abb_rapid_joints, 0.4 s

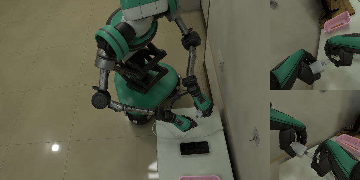R joints 40 48 -46 98 32 -19 65, 607 -130 146, 18 64 -75, 98 -11 14, 0, tips 18 38 107, 19 52 108, 6 45 63, -10 43 56, -22 42 51. L joints 62 4 -57 82 6 -77 45, 611 -71 180, 0 6 -100, -98 19 1, 35, tips 14 -21 124, 18 -71 126, 3 -71 125, -13 -71 122, -28 -67 109. Torso joints 68. Camera 946 -612 1410, -50 27 -82, 69 70 -19
T_ROB_R: MoveAbsJ [40.4,48.4,-46.3,98.0,32.3,-18.9,65.3], vmax, fine, tool0;
T_ROB_R: g_MoveTo 0.0;
T_ROB_R: Set_thumb [17.9,37.6,106.5];
T_ROB_R: Set_index [19.0,52.4,108.1];
T_ROB_R: Set_middle [6.1,45.0,63.0];
T_ROB_R: Set_ring [-10.0,43.0,56.0];
T_ROB_R: Set_little [-21.9,41.8,50.6];
T_ROB_L: MoveAbsJ [61.9,3.7,-56.8,82.5,6.3,-77.5,44.9], vmax, fine, tool0;
T_ROB_L: g_MoveTo 35.3;
T_ROB_L: Set_thumb [13.7,-20.9,124.0];
T_ROB_L: Set_index [18.3,-71.2,125.5];
T_ROB_L: Set_middle [3.3,-71.3,124.8];
T_ROB_L: Set_ring [-13.0,-70.9,121.5];
T_ROB_L: Set_little [-27.6,-67.3,109.1];
Set_torso [67.9];

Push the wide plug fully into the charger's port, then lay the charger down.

T_ROB_R: MoveAbsJ [40.3,47.8,-46.0,98.3,31.9,-19.6,65.5], vmax, fine, tool0;
T_ROB_R: g_MoveTo 0.5;
T_ROB_R: Set_thumb [19.4,50.6,98.0];
T_ROB_R: Set_index [22.3,40.1,99.6];
T_ROB_R: Set_middle [6.1,45.1,63.1];
T_ROB_R: Set_ring [-10.1,43.2,55.8];
T_ROB_R: Set_little [-21.2,41.0,51.2];
T_ROB_L: g_MoveTo 20.4;
T_ROB_L: Set_thumb [16.3,-66.9,103.1];
T_ROB_L: Set_index [19.6,-43.2,115.8];
T_ROB_L: Set_middle [5.0,-57.4,119.5];
T_ROB_L: Set_ring [-12.4,-65.3,119.4];
T_ROB_L: Set_little [-27.5,-67.5,109.0];
